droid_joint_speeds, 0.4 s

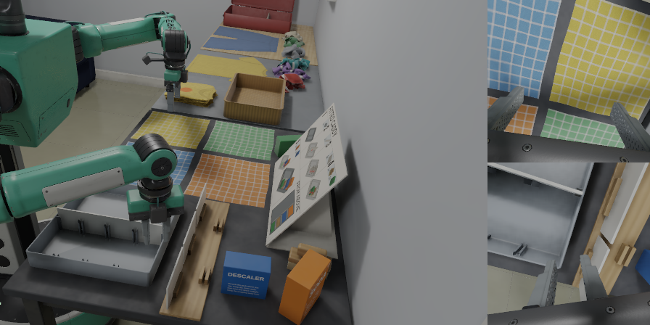R joints 87 70 -82 103 -90 96 -79, 549 -442 917, 0 -1 -100, 93 37 0, 29. L joints 96 47 -84 122 99 -97 76, 468 178 966, 0 0 -100, 0 100 0, 110. Torso joints 537. Base. Camera 703 -1055 1523, 2 84 -53, 99 4 11

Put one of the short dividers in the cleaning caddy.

[-0.01, -0.09, 0.02, -0.29, -0.05, 0.00, 0.42, 0.73, 0.00, 0.00, 0.00, 0.00, 0.00, 0.00, 0.00, 0.00, 0.000, 0.000, 0.000, 0.000]
